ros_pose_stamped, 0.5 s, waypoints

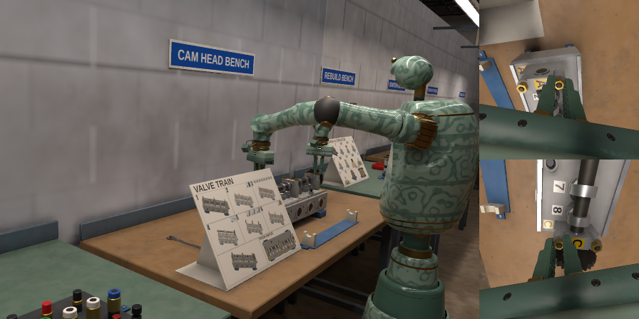R 428 -117 194, -1 0 -100, 100 6 -1, 12. L 585 255 195, 1 0 -100, 81 -59 0, 12. Base. Camera 119 1770 534, 33 -93 -16, -94 -35 6
right_pose: {position: {x: 0.4277, y: -0.1167, z: 0.1938}, orientation: {x: -0.684, y: -0.729, z: 0.002, w: 0.002}}
right_gripper: {position: 0.0123}
left_pose: {position: {x: 0.5852, y: 0.2547, z: 0.1953}, orientation: {x: 0.891, y: 0.454, z: 0.003, w: 0.000}}
left_gripper: {position: 0.0123}
base: {forward: 0.0000, left: 0.0000, turn_left: 0.000}

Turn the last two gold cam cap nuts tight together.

right_pose: {position: {x: 0.4273, y: -0.1172, z: 0.1942}, orientation: {x: -0.971, y: -0.241, z: 0.001, w: 0.000}}
right_gripper: {position: 0.0003}
left_pose: {position: {x: 0.5851, y: 0.2551, z: 0.1956}, orientation: {x: 0.995, y: -0.103, z: 0.002, w: 0.002}}
left_gripper: {position: 0.0003}
